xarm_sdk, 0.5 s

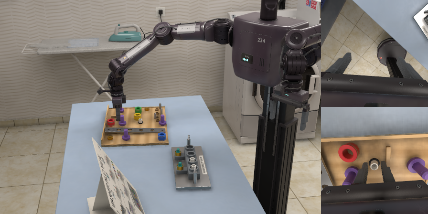R 432 -620 893, 0 0 -100, -61 -79 0, 31. L 400 344 1197, 0 0 -100, 0 -100 0, 110. Base. Camera 1603 1032 1861, -60 -68 -42, -74 67 -2
right.set_servo_cartesian([432.5, -619.6, 892.8, -179.9, 0.2, -37.5])
right.set_gripper_position(238)
left.set_servo_cartesian([400.2, 343.8, 1197.3, -180.0, 0.1, 0.0])
left.set_gripper_position(850)
base.move(0.0, 0.0, 0.0)

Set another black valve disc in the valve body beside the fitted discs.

right.set_servo_cartesian([432.3, -619.5, 892.6, -180.0, 0.2, -37.5])
right.set_gripper_position(91)
left.set_servo_cartesian([400.5, 343.6, 1197.3, -180.0, 0.1, 0.0])
base.move(-0.1, 0.1, 0.0)
